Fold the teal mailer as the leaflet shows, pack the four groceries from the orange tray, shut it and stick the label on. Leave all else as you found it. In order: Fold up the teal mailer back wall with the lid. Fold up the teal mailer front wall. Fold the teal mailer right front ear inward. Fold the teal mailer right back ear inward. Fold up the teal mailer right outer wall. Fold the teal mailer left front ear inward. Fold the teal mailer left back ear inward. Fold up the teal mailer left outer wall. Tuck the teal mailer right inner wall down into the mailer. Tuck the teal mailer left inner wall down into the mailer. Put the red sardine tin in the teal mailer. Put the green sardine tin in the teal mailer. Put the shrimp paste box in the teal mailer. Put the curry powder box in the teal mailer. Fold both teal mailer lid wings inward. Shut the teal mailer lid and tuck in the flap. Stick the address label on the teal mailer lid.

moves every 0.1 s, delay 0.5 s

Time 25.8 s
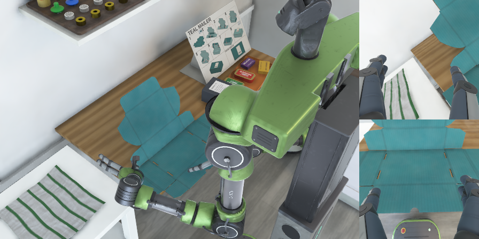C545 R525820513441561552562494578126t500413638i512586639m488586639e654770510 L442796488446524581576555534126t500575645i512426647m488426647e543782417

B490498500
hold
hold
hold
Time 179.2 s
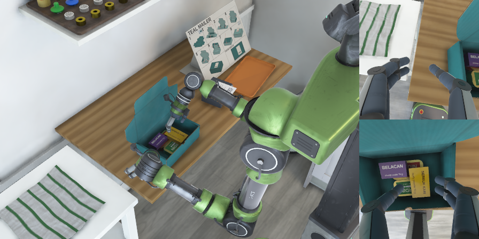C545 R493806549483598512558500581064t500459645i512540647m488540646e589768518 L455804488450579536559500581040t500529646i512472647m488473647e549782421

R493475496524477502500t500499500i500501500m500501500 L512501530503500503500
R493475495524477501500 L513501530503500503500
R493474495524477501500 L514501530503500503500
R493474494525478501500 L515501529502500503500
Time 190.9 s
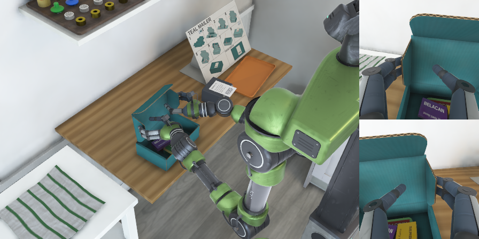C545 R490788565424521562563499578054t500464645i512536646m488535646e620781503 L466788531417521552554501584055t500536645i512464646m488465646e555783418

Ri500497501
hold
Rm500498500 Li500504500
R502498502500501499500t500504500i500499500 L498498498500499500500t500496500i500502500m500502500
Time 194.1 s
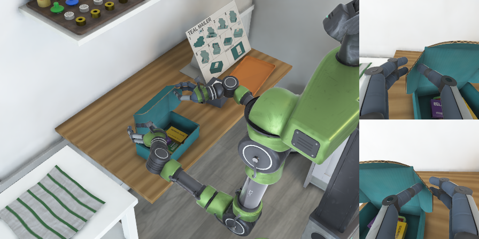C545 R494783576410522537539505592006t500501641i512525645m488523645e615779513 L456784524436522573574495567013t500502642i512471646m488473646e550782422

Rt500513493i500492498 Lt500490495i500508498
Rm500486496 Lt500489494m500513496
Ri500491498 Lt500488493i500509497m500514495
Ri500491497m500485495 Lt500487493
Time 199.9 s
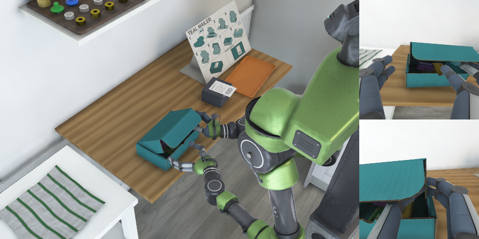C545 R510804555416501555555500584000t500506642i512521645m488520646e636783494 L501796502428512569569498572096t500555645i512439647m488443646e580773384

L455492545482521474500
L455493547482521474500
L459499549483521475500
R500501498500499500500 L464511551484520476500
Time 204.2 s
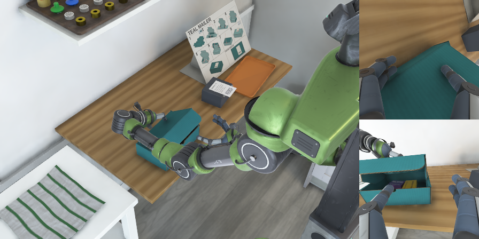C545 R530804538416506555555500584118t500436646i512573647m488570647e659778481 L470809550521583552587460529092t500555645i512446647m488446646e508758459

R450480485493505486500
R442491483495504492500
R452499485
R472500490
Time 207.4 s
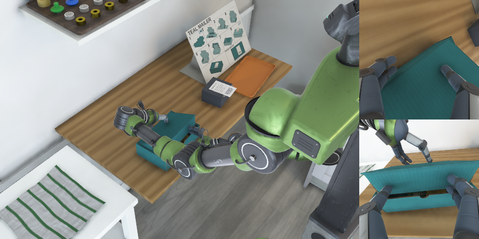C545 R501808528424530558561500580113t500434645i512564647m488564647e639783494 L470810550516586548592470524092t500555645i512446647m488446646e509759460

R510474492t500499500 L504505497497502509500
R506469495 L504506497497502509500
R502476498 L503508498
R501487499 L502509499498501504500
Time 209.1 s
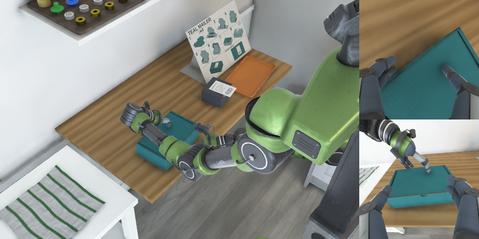C545 R507799524424531558561500580112t500435646i512564647m488564647e645782494 L471813549505590543597485521093t500556645i512446647m488446646e513761461

hold
Lt500495502
hold
Lt500494502
R510499509505499497500t500508500i500492500m500492500 L501503500t500489500i500508500m500510500
R526498525514497492500t500511500i500489500m500488500 L500494501t500488500i500512500m500513500
R540498541523495487500t500511500i500489500m500488500 L500481501i500512500m500513500
R547498551527494485500t500511500i500489500m500488500 L499464501t500488500i500512500m500513500
R548498555529493484500t500511500i500489500m500488500 L497451502t500488500i500512500m500512500
R547498557529493483500t500511500i500489500m500488500 L492445504500499501500t500488500i500512500m500512500
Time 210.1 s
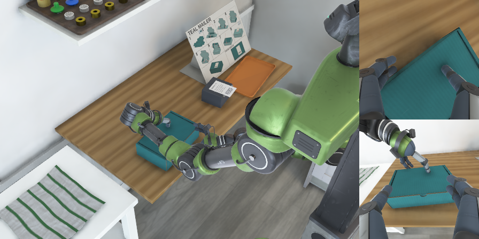C545 R507799524424530558561499580112t500435646i512564647m488564647e645782494 L472813549505590543597485521093t500556646i512446647m488446646e513761461

R546498558529493483500t500511500i500488500m500488500 L488445506499495500500t500488500i500512500m500512500
R546498559529493483500t500511500i500488500m500488500 L488448506495491499500t500488500i500512500m500511500
R546499560529493483500t500512500i500488500m500488500 L493457503492486499500t500488500i500512500m500511500
R547498560529492482500t500512500i500488500m500489500 L500469499488482500500t500488500i500512500m500511500
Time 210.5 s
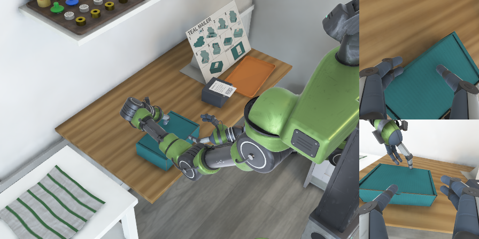C545 R519798538425526561554471579084t500448646i512550647m488550647e651781490 L471806550503591541597488521065t500543646i512460647m488462646e513761461

R548497560528492482500t500504499i500497499m500497499 L506481494486479501500t500496500i500501500m500501500
R549496560528491482500t500513497i500489498m500489498 L510486491485477501500t500492497i500507498m500506498
R549496560527490482500t500504499i500497499m500497499 L511489489486477501500t500496500i500504500m500503500
R549496560526490482500t500514496i500489498m500490498 L512490488486476501500t500493498i500506499m500505499
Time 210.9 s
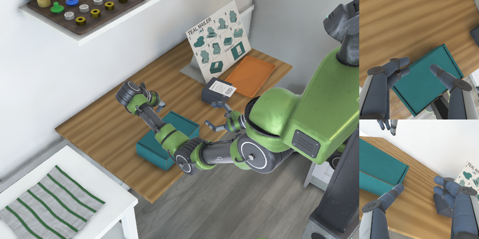C545 R535797558424520561538436567057t500462646i512536647m488536647e652780482 L467788551500592539595488528037t500529646i512474647m488475646e510757464

R550495560526490481500t500498501i500501501m500502501 L512490488487476501500t500485494i500512496m500511496
R550495559525489481500 L513490487487476500500t500499501i500501501m500501501
R542495548520491484500 L511491489490480500500t500496499i500504499m500503499
R527496530512495490500 L507494492494487500500t500507504i500496502m500495503
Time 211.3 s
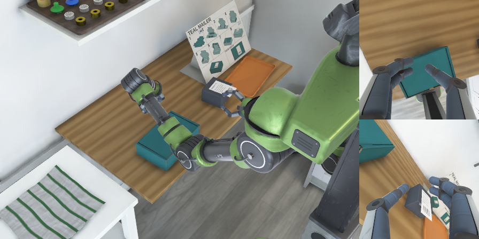C545 R551796579420515558516412545035t500473644i512526646m488526646e644781480 L469781549492597522586495552020t500519644i512482646m488482646e511756467

R512498513506498495500 Li500496501
hold
hold
hold
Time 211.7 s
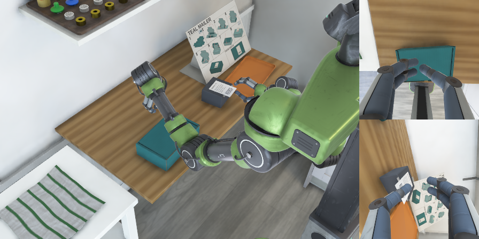C545 R567795598416516552492402517033t500475645i512525646m488525646e636782488 L472778545488599504568506573005t500511643i512489645m488489645e515758468

hold
hold
R500499499
hold
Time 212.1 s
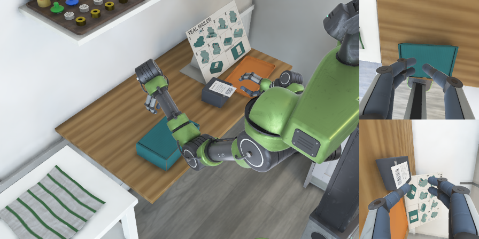C545 R572795604415517550485402509035t500473645i512526647m488526646e634783494 L474777544487599499562508578013t500515645i512485646m488485647e517758468

hold
R498513499t500508500i500495500m500492500
R497527501t500510500m500490500
R496538502t500504500i500495500m500495500
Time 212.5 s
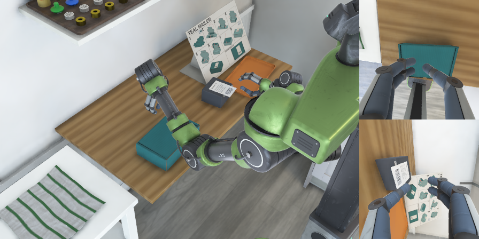C545 R571795604415517551485402509035t500473645i512526647m488526646e634783494 L474777544488599499562508578014t500516645i512485646m488485647e517758468

R496539504500501500500t500504500i500495500m500495500
R490536507i500495500
R484530510t500501500i500499500m500499500
R482520511t500504499i500497499m500497499
R483512509t500501500i500499500m500499500
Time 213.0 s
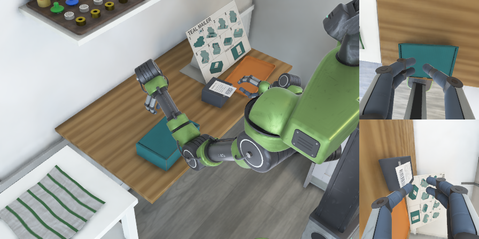C545 R571800604415517550485402509023t500480645i512522647m488519647e634783494 L474777544488599499562508578014t500516645i512485646m488485647e517758468

R487505507t500504499i500496499m500497499
R491502504t500506498i500494499m500495499
R496500502t500500501i500499500m500499500
R498499500t500497501i500501501m500502501
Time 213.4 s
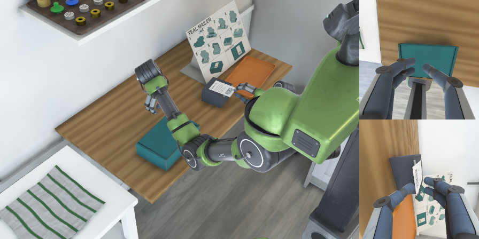C545 R567812607416517551485401509018t500482645i512518647m488517647e634783496 L474777544487599499562508578014t500516645i512485646m488485647e517758468

hold
hold
hold
Rt500504500i500496500m500496500
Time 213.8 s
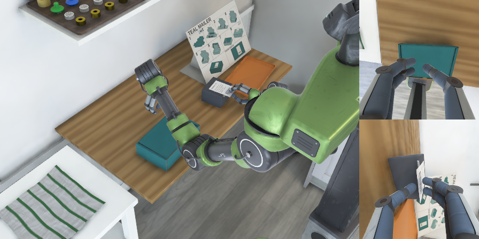C545 R562814610416517551485402509009t500487644i512514646m488513646e632783500 L473777544488599499562508578014t500516645i512485646m488485647e517758468

Ri500495500m500495500
Rt500505500i500495500m500495500
Rt500505500i500495500m500495500
Rt500505500i500495500m500495500
Rt500505500i500495500m500495500
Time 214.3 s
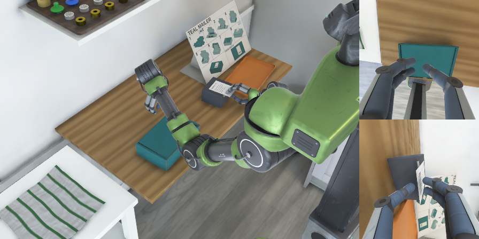C545 R562814610416517551485402509015t500483645i512516647m488516647e632783500 L474777544488599499562508578014t500516645i512485646m488485647e517758468

Rt500505500i500495500m500495500
Rt500501499i500498499m500498499
Rt500504498i500496498m500496498
Rt500507496i500494497m500494497
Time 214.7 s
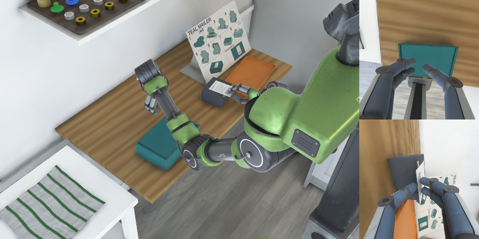C545 R562814610416517551485402509004t500489645i512510647m488510647e632783500 L474777544488599499562508578014t500516645i512485646m488485647e517758468

Rt500508496i500494497
Rt500508496i500493497m500494497
Rt500508497
hold
hold
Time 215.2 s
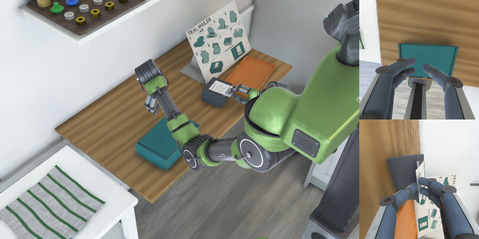C545 R562814610416517551485402509000t500491645i512507647m488507647e632783500 L474777544488599499562508578014t500516645i512485646m488485647e517758468

R501496499t500507497m500493497
R501492499
R500487499
R499483500
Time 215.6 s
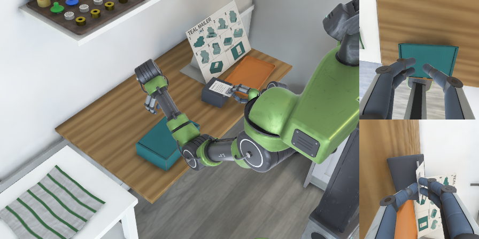C545 R562814610416517551485402509000t500493645i512507647m488507646e632783500 L473777544488599499562508578014t500516645i512485646m488485647e517758468

R498477500
R497473501
R497469501
R498468501
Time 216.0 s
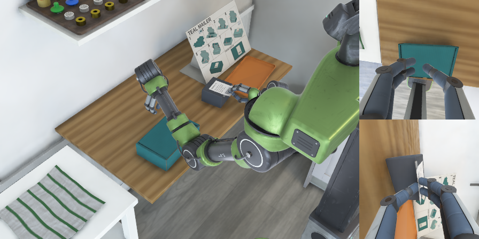C545 R562813610416517551485402509000t500493645i512507647m488507646e632783500 L473777544488599499562508578014t500516645i512485646m488485647e517758468

R502466499
R505466496
R506475496
hold
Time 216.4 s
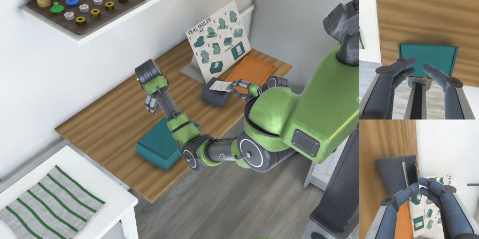C545 R561805610416518551485402509000t500493645i512506646m488506646e632783501 L474777544487599499562508578014t500516645i512485646m488485647e517758468

R501495498
hold
hold
hold
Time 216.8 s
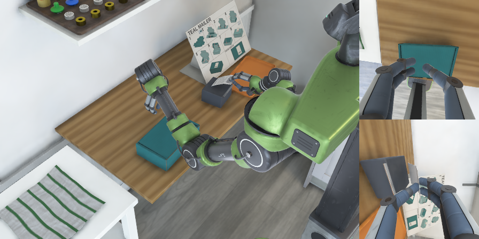C545 R562794610416518551485402509000t500493645i512506646m488506646e632782502 L473777544488599499562508578014t500516645i512485646m488485647e517758468

R483492481501501500500 L499502498
R465484464502503500500 L498504497
R452479449502504501500 L498506495
R449477443503505502500 L497506495
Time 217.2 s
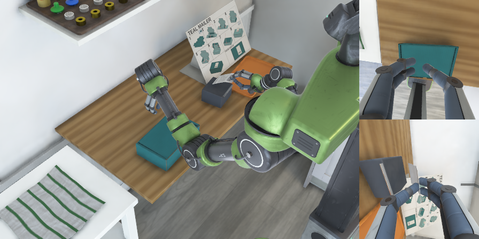C545 R562792610416518551485402509000t500493645i512506646m488506646e632782502 L474777544488599499562508578014t500516645i512485646m488485647e517758468

R450477441503505502500 L498507495
R452478441504504503500 L498507496
R454478440504503504500 L498507496
R455479440504502505500 L498507496
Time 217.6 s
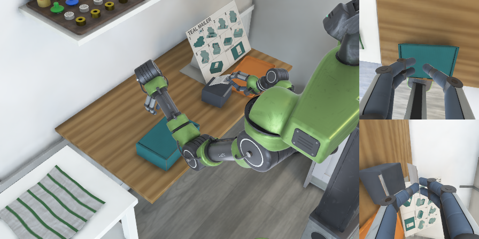C545 R555790603417517553485401509000t500493645i512506646m488506646e632783499 L473778544487599499562509578014t500516645i512485646m488485647e517758468

R455479438504502505500 L498507496
R455482438505501505500 L499507495
R453488439504500505500 L498506495500501500500
R451499442 L498506495
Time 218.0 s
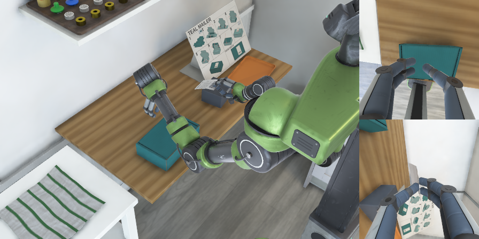C545 R538782584420513559488401506000t500493645i512506646m488506646e637783492 L472781542488599499562508578014t500516645i512485646m488485647e517759467

R449516450498498500500 L498507496
R448531459495497497500 L499507496
R450545469492497494500 L499507496
R455549476491497492500 L500506496
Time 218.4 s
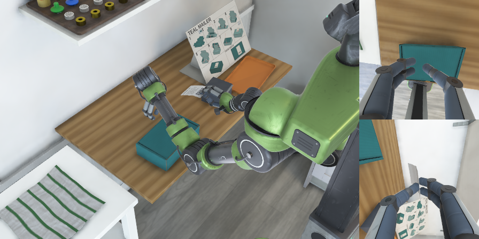C545 R522776563421506561493400501000t500493645i512506646m488506646e639783493 L471783541488599499562508578014t500516645i512485646m488485647e517760466

R470537484493498493500 L500504497
R485519492
hold
L502499499
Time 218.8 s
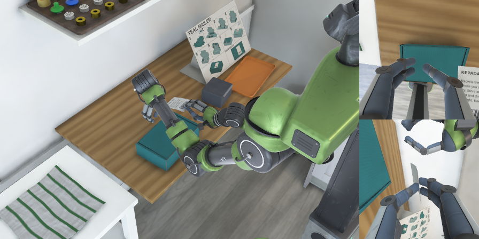C545 R505782547420507560493400503000t500493645i512506646m488506646e631783496 L470786540488599499563508578014t500516645i512485646m488485647e517761465

hold
hold
hold
R503508499 L505505505
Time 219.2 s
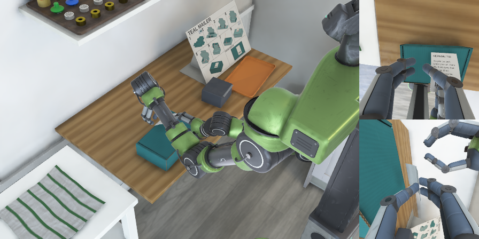C545 R494794542420517558486401510000t500493645i512506646m488506646e621782497 L470787539488599499563508578014t500516645i512485646m488485647e517762464

R505517498499500500500 L510511511
R506520497498500497500 L514515516
R506517497495500494500 L515517517
R505513497493500491500 L514517517
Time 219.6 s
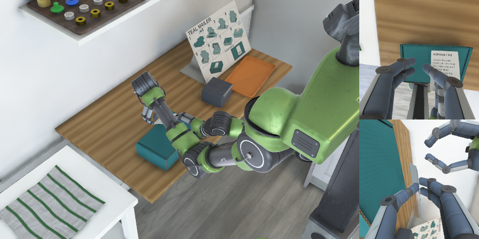C545 R495794542420517557486402510000t500493645i512506646m488506646e621782497 L470787539488599499563508578014t500516645i512485646m488485647e518762463

R505512497492500489500 L514517517
R505511496492500488500 L514517517
R505510496492500488500 L514517516
R504509497491500488500 L510519511
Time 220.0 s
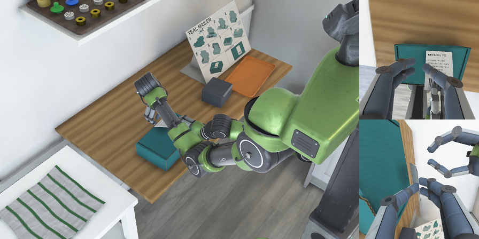C545 R496799541420520557484402511000t500493645i512506646m488506646e622782497 L473791543488599499563508578014t500516645i512485646m488485647e519762464

R503508498492500489500 L505520505
R502505498494500492500 L502516501
hold
hold
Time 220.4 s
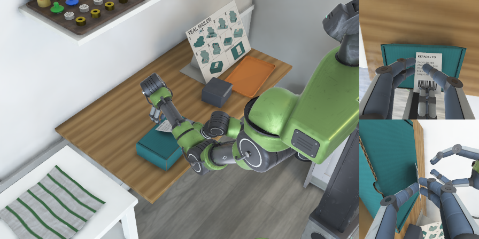C545 R497803540424534555472406520000t500493645i512506646m488506646e619782498 L478797549488599499563509578014t500516645i512485646m488485647e521762466

hold
R501499500
hold
hold
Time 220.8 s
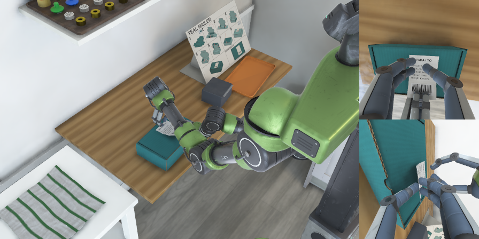C545 R498807540429548551461412528000t500493645i512506646m488506646e615781499 L479804551488599499563509578014t500516645i512485646m488485647e522762467

L501505500
L500511500
L500515500
L501516499
L501515499
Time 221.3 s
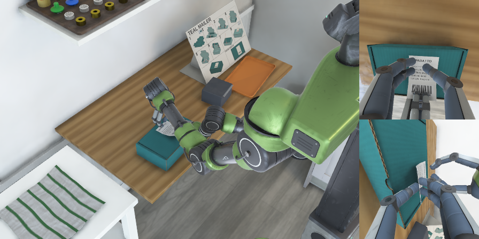C545 R498807540429548551461413528000t500493645i512506646m488506646e614781499 L479804551488599499563508578014t500516645i512485646m488485647e523762467

L501513499
R500500500t500506498i500493497 L501510499
L500508498t500502501
L501500497t500503502
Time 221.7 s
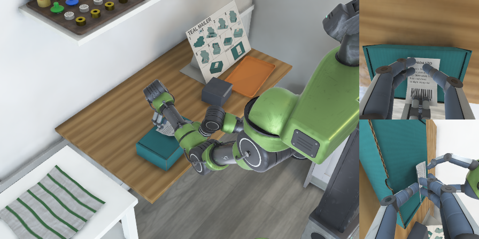C545 R498807540429548551461413528000t500493644i512506646m488506646e614781499 L479808551488599499563508578014t500516645i512485646m488485647e523762467

R499499501 L502493496t500504502
R499498501499500499500 L507490493t500504502
R499497501 L513491490t500503501
R500498500499500499500 L513498490t500500499
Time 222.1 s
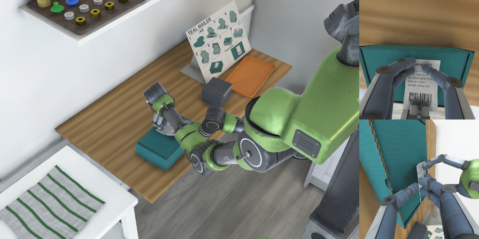C545 R498807540429548551461412528000t500493645i512506646m488506646e614780499 L479810552488599500563508578012t500514644i512485646m488485647e523762467

L510506493t500499499
L505511496
R500500500 L502513499
L501514499
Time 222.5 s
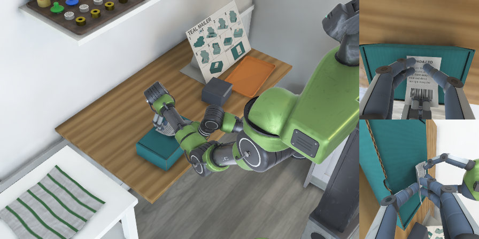C545 R497807540429549551460413529000t500493645i512506646m488506646e614780499 L480808550488599499563508578015t500517646i512485646m488485647e523763466

L501516499
Lt500497499i500504499m500504499
Rt500507496m500495498 Lt500493497i500507497m500508498
Lt500488496i500511496m500512497
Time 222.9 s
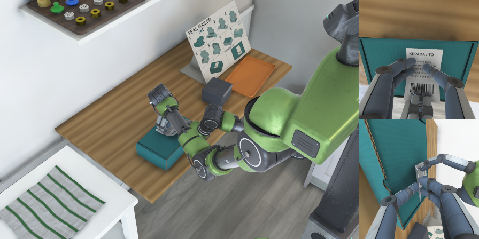C545 R497807540430550550460413529000t500493645i512506646m488506646e613780500 L483809548487599499563508578015t500516645i512485646m488484646e526766463

Lt500488495i500511496m500512497
Lt500493497i500507497
Lt500499500i500502500m500507501
Rt500505498i500498499m500498499 Lt500513506i500488504m500492506
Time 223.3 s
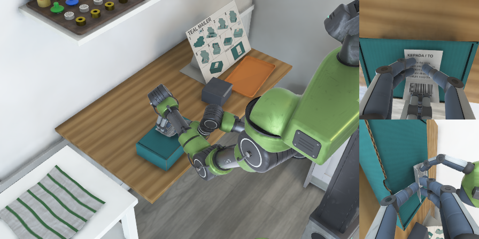C545 R497807540430550550459413529000t500492646i512506646m488506646e612780500 L483810549487599500563508578011t500513643i512486646m488484645e525765464

Rt500501500i500501500m500501500 Li500486505m500490507
Rt500499500i500502500m500502500 Lt500513506i500485505m500489507
Rt500498500i500503500m500503500 L503511498t500514506i500488504m500489507
Rt500497499i500504500m500504500 Lt500514505i500491503m500489506
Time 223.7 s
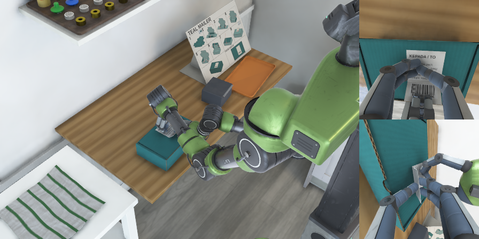C545 R497807541430550551459414529000t500491645i512505646m488505646e612780500 L482811548487599499563509578000t500503639i512495642m488492641e525765464

Rt500494499i500509500m500509500 Lt500515505m500488506
Rt500492498i500510500m500510500 Lt500516505m500487506
Rt500493499 Lt500517505i500497501m500486506
Rt500495499m500505501 Lt500517506i500498501m500485506
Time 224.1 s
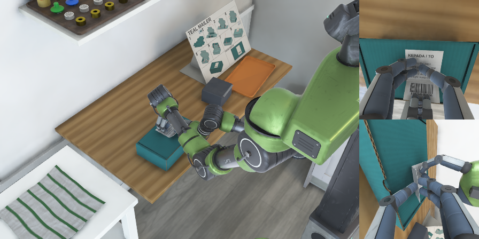C545 R497807540430550550460413529001t500488647i512506646m488506646e612780500 L483811549487599499563508578004t500508642i512485646m488489644e525765464

Lt500518506i500500501m500484506
Li500501500
Lt500519505i500503499m500482505
R501499499t500501500 Lt500519505i500504499m500482505
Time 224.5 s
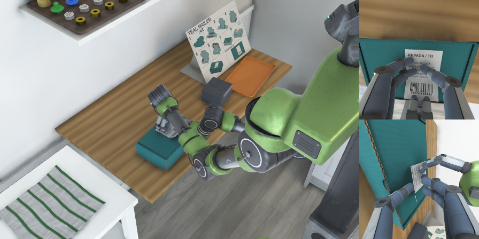C545 R497806540430550551460413529017t500480646i512515646m488515646e612780500 L483810549487599500563508578009t500511643i512480648m488489645e525765464

R501499499500500499500 Lt500520505i500504498
R502499498 Lt500520505i500503499m500482504
R503499498499500499500t500502500 Lt500521505i500502499m500482504
R505499497499500498500t500503500
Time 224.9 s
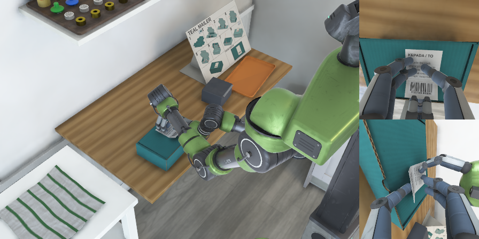C545 R497806540430550551460413529023t500477645i512517646m488518647e612780500 L483810549487599500562508578011t500512644i512480648m488489646e525765464

R506499496498500498500 Lt500521505
R507499495t500504499
Rt500505498 Lt500521505m500488503
R505498497499500499500 Lm500489503
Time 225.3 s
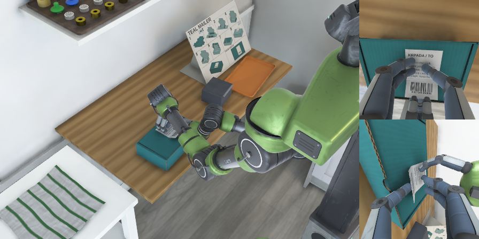C545 R498806540430550551459414529024t500477646i512518646m488518647e612780500 L483810549488599500562508578012t500514644i512484647m488485647e525765464

Rt500505498 Lt500521505m500490503
Rt500505498 Lm500491503
Rt500505498 Lt500522506m500492503
R503499498
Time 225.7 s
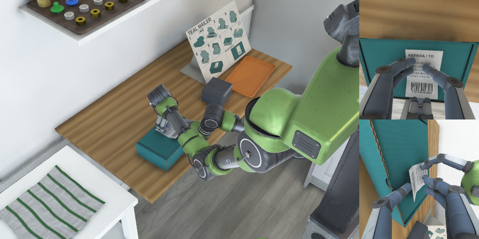C545 R499806539431552550458415530023t500477647i512518646m488518647e612780500 L483810549488599500563508578015t500515645i512484647m488481648e525765464

R505499497t500505498 Lm500493503
R507498495t500503499 Lm500495502
R507499496499500499500t500499501 Lm500496501
R507499496499500498500 Lm500497501
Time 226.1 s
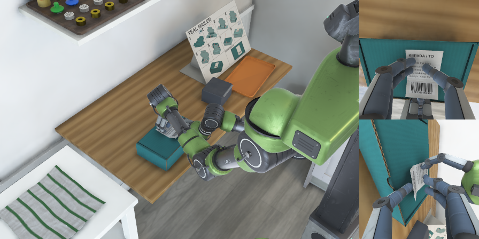C545 R499806539431553550457415531021t500479646i512518646m488518647e613780500 L483810549488599500563507578016t500515645i512484647m488481648e525765464

R509499495498500498500t500498501 Lm500498501
R510499493498500498500 Lm500499500
R513499492498500498500
R513499492498500497500 Lm500501500
